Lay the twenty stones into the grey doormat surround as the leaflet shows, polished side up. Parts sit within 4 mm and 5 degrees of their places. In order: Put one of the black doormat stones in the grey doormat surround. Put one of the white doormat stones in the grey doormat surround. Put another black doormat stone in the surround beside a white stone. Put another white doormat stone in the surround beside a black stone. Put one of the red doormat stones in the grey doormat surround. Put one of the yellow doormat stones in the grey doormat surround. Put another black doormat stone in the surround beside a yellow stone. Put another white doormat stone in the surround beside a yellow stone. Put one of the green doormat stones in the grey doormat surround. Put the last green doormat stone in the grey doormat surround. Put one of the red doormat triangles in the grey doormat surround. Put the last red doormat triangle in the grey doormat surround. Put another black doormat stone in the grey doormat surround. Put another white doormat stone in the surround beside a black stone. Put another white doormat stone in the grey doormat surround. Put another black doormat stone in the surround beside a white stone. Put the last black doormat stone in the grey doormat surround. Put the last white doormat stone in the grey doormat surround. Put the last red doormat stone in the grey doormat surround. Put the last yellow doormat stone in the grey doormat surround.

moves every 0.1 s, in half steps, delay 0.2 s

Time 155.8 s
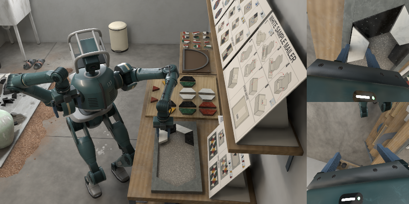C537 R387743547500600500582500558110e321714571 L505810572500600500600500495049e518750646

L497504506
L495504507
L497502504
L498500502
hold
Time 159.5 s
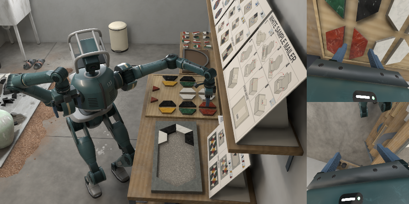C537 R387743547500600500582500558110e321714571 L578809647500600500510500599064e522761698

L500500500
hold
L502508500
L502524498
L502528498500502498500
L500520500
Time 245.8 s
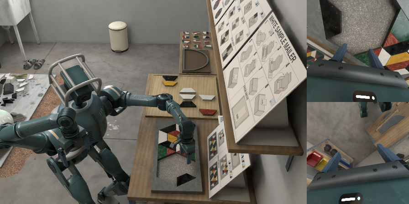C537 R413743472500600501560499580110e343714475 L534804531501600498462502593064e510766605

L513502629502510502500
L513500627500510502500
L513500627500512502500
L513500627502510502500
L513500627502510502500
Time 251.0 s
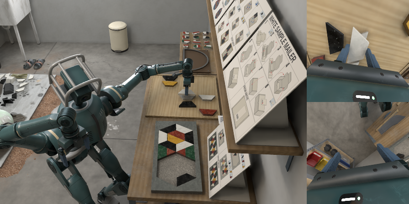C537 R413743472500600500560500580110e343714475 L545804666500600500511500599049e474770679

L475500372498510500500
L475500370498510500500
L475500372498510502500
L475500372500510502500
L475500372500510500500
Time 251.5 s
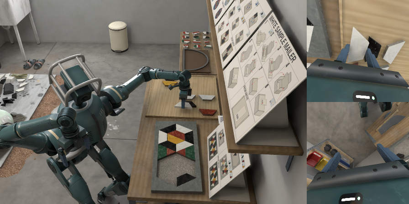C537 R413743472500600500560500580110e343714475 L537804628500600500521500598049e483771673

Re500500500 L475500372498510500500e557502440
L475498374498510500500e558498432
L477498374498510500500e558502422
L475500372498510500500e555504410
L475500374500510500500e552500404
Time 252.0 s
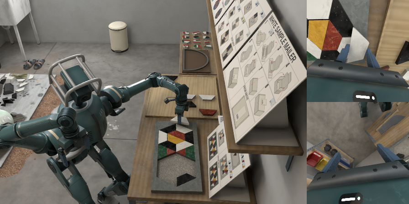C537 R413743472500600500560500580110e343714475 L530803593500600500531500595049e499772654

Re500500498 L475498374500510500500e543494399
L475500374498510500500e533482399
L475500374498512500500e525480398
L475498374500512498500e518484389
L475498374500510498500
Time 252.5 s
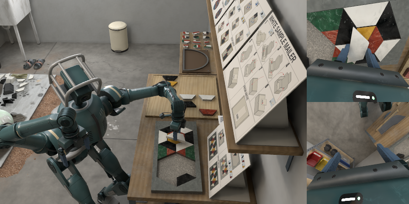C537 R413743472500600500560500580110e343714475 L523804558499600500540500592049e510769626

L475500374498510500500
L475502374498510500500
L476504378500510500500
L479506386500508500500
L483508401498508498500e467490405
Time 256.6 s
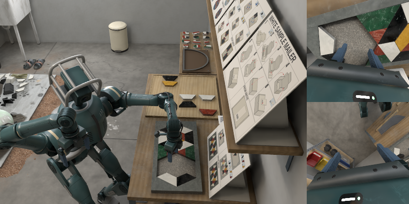C537 R413743472500600501560499580110e343715475 L518803534500600499545500589064e510768607

L527500626500490500500e489506614
L527500626502490500500e479502614
L526500624502490502500e471502605
L526502622502490502500e464502598
L526500622502490500500
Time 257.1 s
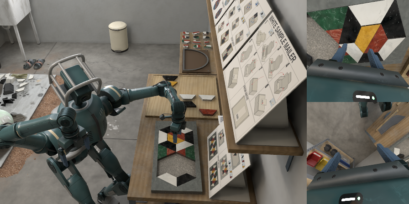C537 R413743472500600501560500580110e343714475 L526804568500600499537501593064e506770638

L524498624502490500500
L526500624500490500500
L526500622500490500500
L526500622502490500500
L526500624502490500500
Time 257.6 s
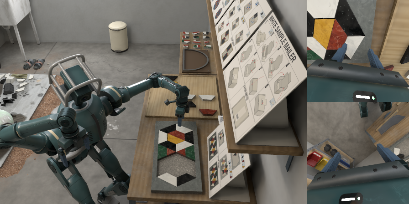C537 R413743472500600501560499580110e343714475 L533804602500600499528501596064e493771662

L526498624502490500500
L526498624500490500500
L526500622500490500500
L526502622502490500500
L526506618502490500500
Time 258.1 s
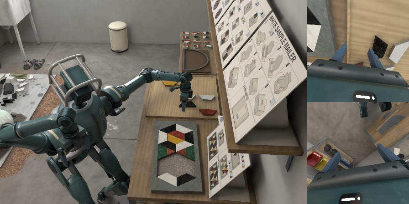C537 R413743472500600501560499580110e343714475 L541804636500600499519501598064e480771675

L523510612502490500500
L521514596502492500500
L516518577500494500500
L513518553e499506504
L508516533502498498500e498506502
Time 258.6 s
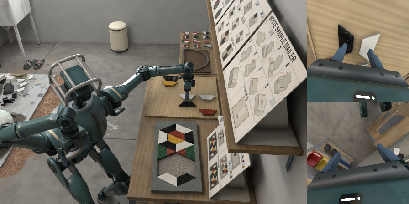C537 R413743472500600501560499580110e343714475 L547807664499600499511501599064e475770678

L504512518502498498500e498504502
hold
hold
hold
hold
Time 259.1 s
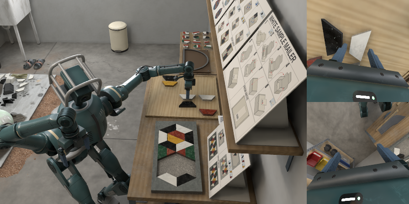C537 R413743472500600501560500580110e343714475 L548809669500600500509500600064e475771678

L500516500
L500530500
L500524500
L500510500
L500504500
hold
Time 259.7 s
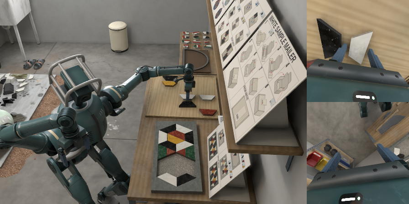C537 R413743472500600501560500580110e343714475 L548814669500600500509500600064e474771679

hold
hold
L500500500502500500460
L500500500502500500460
L500500500500500500460
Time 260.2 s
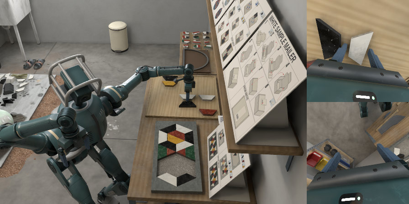C537 R413743472500600501560500580110e343714475 L548814669500600500509500600063e474771679

L500500500498500500460
L500500500500500500490
L500500500500500500490
L500492500500500500490
L500476500
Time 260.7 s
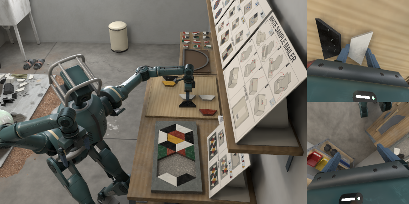C537 R413743472500600501560500580110e343714475 L548814669500600501509499600049e474771679

L499464490500502500500
L499460474500508500500
L499464450500514500500
L498474426500520500500
L495484400500528500500
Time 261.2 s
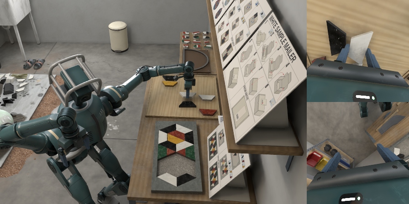C537 R413743472500600500560500580110e343714475 L548806663500600500515500599049e476771677

L494492382500534500500
L493496370500536500500
L492500366498538502500
L494500366498538502500
L494500366498538500500e553498445
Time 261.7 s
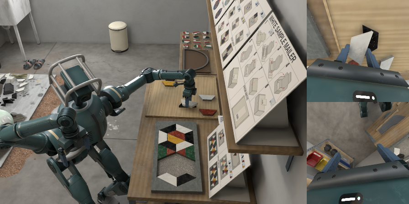C537 R413743472500600500560500580110e343714475 L546804631500600501545499589049e485771670

Re498498498 L495500368500538500500e553494441
L495498368500538500500e553496430
L495498368498538500500e552500422
L495500368498538500500e549494413
L493500368500538500500
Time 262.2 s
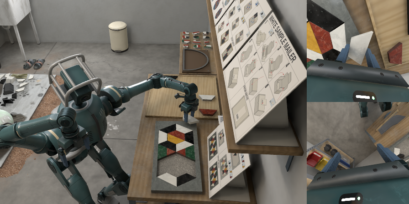C537 R413743472500600500560500580110e343714475 L544804594500600500574500567049e500771652

L493498368500536500500
L495500368498536500500
L495500368498538500500
L495500368500538500500
L494500366500538498500
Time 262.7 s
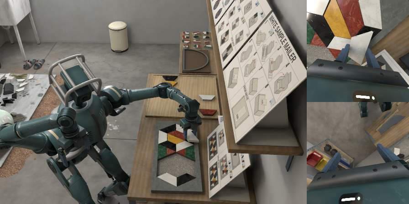C537 R413743472500600500560500580110e343714475 L542804558499600500593500537049e510770623

L495504372498536498500e494486378
L494508380498534500500e483486383
L497510398500530500500e474488395
L497514418500524498500
L498514442498516498500
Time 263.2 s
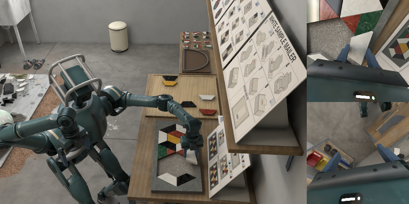C537 R413743472500600500560500580110e343714475 L540805524499600501600501504049e507767589

L500514466498510500500
L502510482
L501504494500502498500
hold
hold
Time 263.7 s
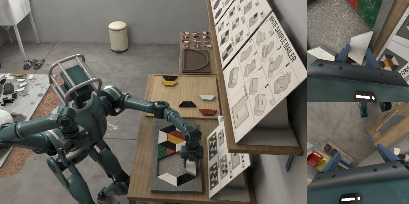C537 R413743472500600500560500580110e343714475 L539809514500600500600500495049e503767579

hold
hold
L502502502
L502506502500500498500
L500508500
L500506500
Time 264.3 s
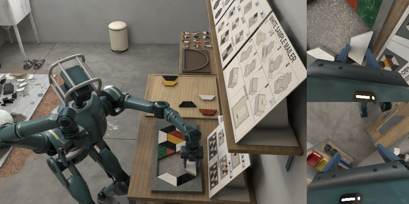C537 R413743472500600501560500580110e343714475 L540809515501600500600499495049e503768580

L500506500
L500506500
L502506498
L501504496
hold
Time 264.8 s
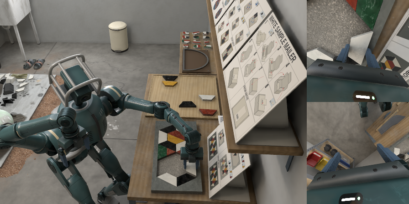C537 R413743472500600501560500580110e343714475 L540811515501600500600499495049e504769580

L500500498
hold
hold
L500500500500500500515
hold
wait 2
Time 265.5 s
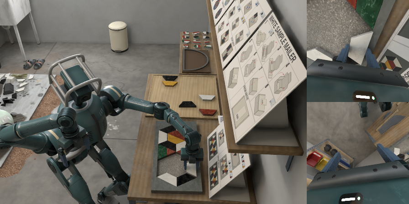C537 R413743472500600501560500580110e343714475 L540812514501600500600499495054e503769579

L500498500
L500488500
L500476502
L500464516500494500500
L499456536500486500500
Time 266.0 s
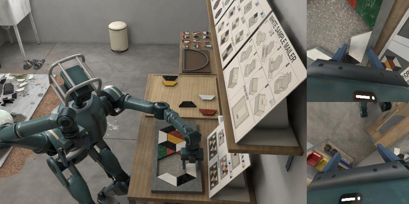C537 R413743472500600501560500580110e343714475 L540810514501600500600499495064e503767579

L498462563498478500500
L495474585500470500500
L494486610500460500500e528502617
L494494624500454502500
L493498632500452502500
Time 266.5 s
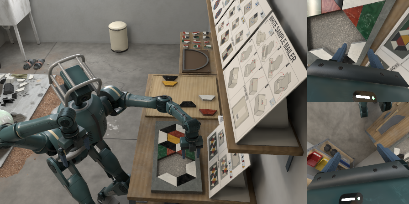C537 R413743472500600501560499580110e343714475 L539801530502600500599498515064e510766601

L494500634500452502500
L494500634500452502500
L492500634500452502500
L493500632502452502500
L493500632500452500500
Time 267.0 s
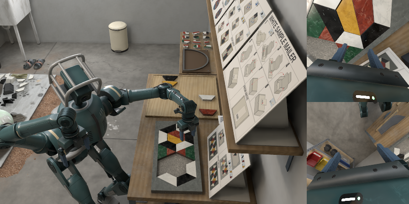C537 R413743472500600501560499580110e343714475 L538800566501600499583499556064e507770635

L493500632500452500500
L494500634500452502500
L493500632502452502500
L493500632502452502500
L493500630500454502500
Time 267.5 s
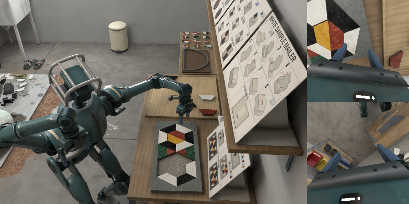C537 R413743472500600501560499580110e343714475 L536800603501600499549500587064e492771663

L493500630500454500500
L494498622500456500500e438502551
L495498612502460502500e448506537
L496500591502466502500e461506525
L497500571500474500500
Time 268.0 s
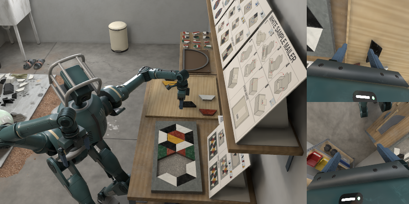C537 R413743472500600501560499580110e343714475 L535800637500600499507501600064e475771678

L498500547500484500500
L499500526502490500500
L500500512
hold
hold
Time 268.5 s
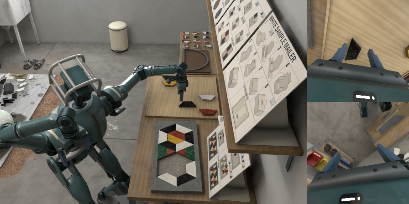C537 R413743472500600501560500580110e343714475 L534800652500600500489500599064e470771681

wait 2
B499501499
B496505494
B491513484
B486521474
B482527467
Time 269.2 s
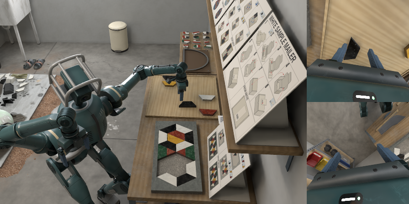C537 R411743474500600501561499579110e341714479 L535800652500600500490500599064e472771683

B481529465
B482527467
B485521473
B491513483
hold
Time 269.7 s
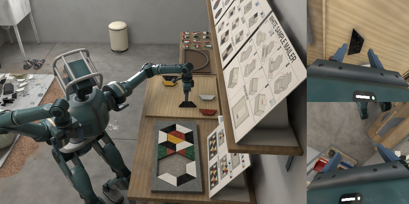C537 R401743489500600500570500571110e331714503 L545800651500600500502500600064e486771689

hold
hold
hold
hold
hold
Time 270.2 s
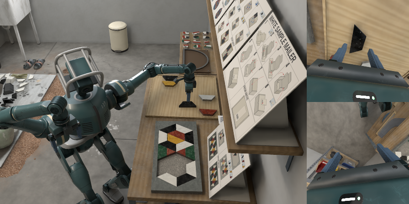C537 R399743491500600501572499570110e330714504 L546800650500600500504500600064e487771689

L498528498
L498552498
L498544500
L500522500
L500508500
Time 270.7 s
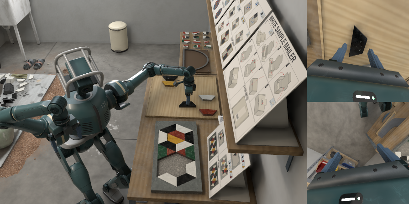C537 R399743491500600500572500570110e330714504 L546807650500600500504500600064e486771690

hold
hold
hold
L500518500498502500500
L500534500
L500528500
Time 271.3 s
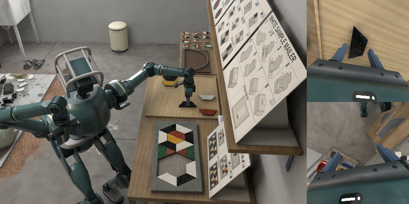C537 R399743491500600501572500570110e330714504 L546809650500600500504500600064e484771691

L500514500
hold
hold
hold
L500500500500500500460
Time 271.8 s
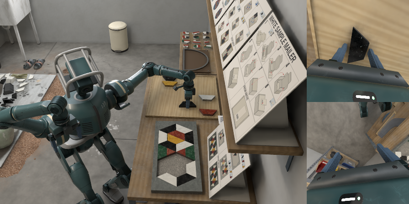C537 R399743491500600500572500570110e330714504 L546815650500600499505501600064e484771691

L500500500500500500460
L500500500500500500460
L500500500500500500460
L500500500500500500490
L500500500500500500490
L500490500500500500490
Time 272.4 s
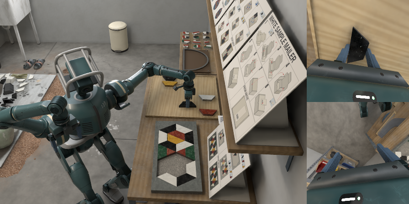C537 R399743491500600501572500570110e330714504 L546815650500600500505500600049e484771691

L500476500
L499464490500502498500
L493458475500508500500
L486462453500516500500
L476474428500524500500
L469484405500532500500
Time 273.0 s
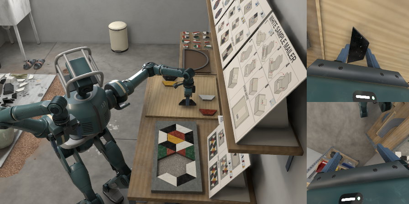C537 R399743491500600500572500570110e330714505 L545807646500600499509501600049e487771689

L465490386500538500500
L461494374498542500500
L459498372498542500500
L459500372500542500500
L459500372500544502500e559500415
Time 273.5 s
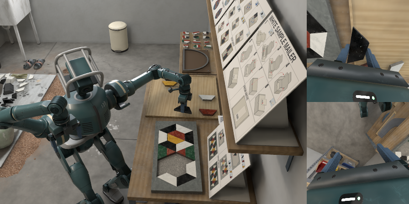C537 R399743491500600500572500570110e330714505 L535804617501600499542500591049e500771677

L459500372500544502500e556496406
L459500372498542500500e549494399
L459500372498542500500
L461498372498544500500
L461498372500544500500
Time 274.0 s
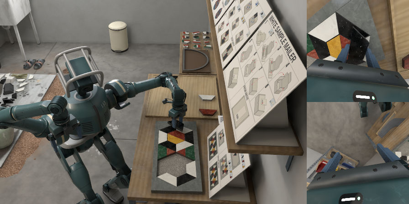C537 R399743491500600500572500570110e330714505 L524804582500600500575500566049e515771650

L459498372500542500500e516492375
L459500372498542500500e503472385
L459502372498544500500e492476380
L462502378498542498500e482486381
L465506386498538498500
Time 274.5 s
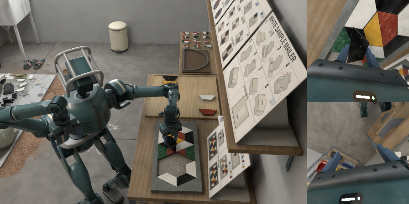C537 R399743491500600500572500570110e330714504 L512804547500600500595500531049e517767616

L471510401500532500500
L475512421500526500500
L484516444498520500500
L491514465498512500500
L496508482500506500500
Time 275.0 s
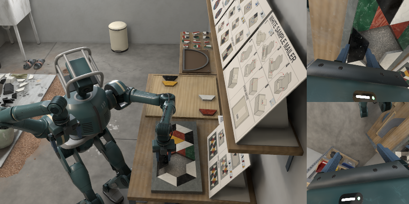C537 R399743491500600500572500570110e330714505 L503806520500600501600500499049e510767592

L499504494
hold
hold
hold
L500500500
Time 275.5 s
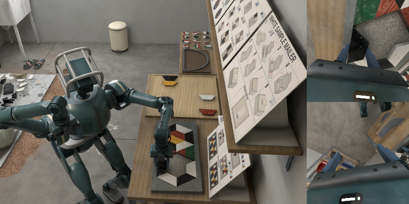C537 R399743491500600500572500570110e330714505 L502808517500600500600500495049e509767590

L500504500500500498500
L502508500
L500510500
L500510500
L500508500
L500506500
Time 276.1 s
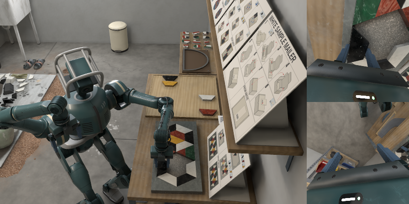C537 R399743491500600501572500570110e330714505 L502810516501600500600499495049e509768590

L498504498
L496502497
L496502497
hold
hold
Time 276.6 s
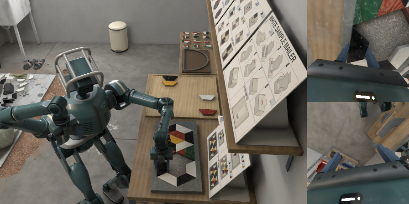C537 R399743491500600501572500570110e330714505 L502812516501600500600499495049e509769590

hold
L500500500500500500515
hold
hold
hold
L500494500
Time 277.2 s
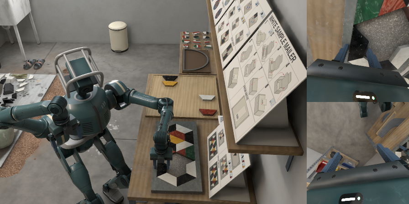C537 R399743491500600500572500570110e330714505 L502812516501600500600499495060e509769590

L500482500
L501474510500498500500
L503468526500494500500
L507470550500490500500e520482544
L508478574500484500500
